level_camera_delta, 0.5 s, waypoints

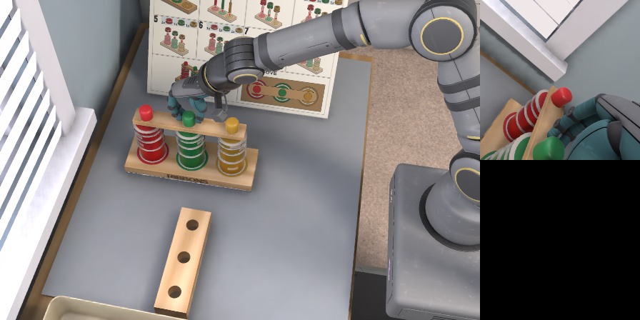R -84 912 721, 0 100 0, -92 0 40, 23, tips 10 20 105, 20 55 106, 5 55 105. Base. Camera 1848, 1 83 56, 100 -2 0

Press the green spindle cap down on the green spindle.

R502474500500500500510t502497500i500506500m500506500 B500500500
